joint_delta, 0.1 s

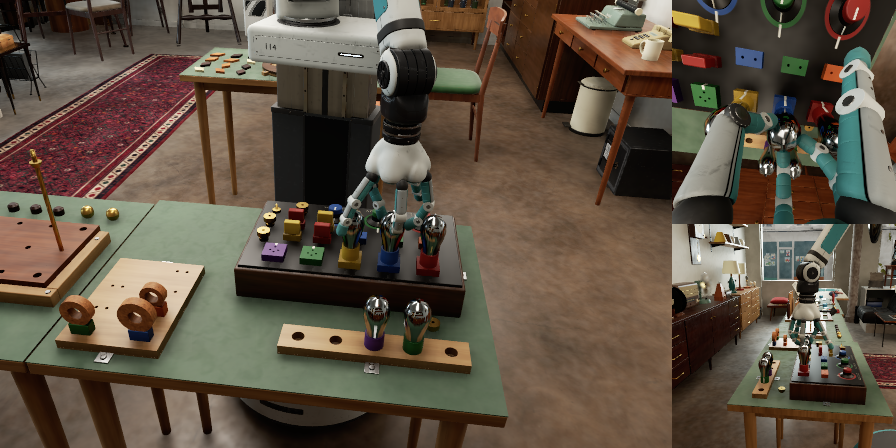R joints -35 43 103 0 33 -20, 495 308 167, 2 1 -100, 57 82 2, 35, tips 0 -26 145, 99 -32 141, 15 21 145, -16 20 145, -90 -29 145. Torso joints 812. Base. Camera 1265 424 633, -82 -23 -53, -29 96 3

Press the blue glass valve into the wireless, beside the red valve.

R500500501501498500485t500528484i501500500m485478485r515480486l500500500
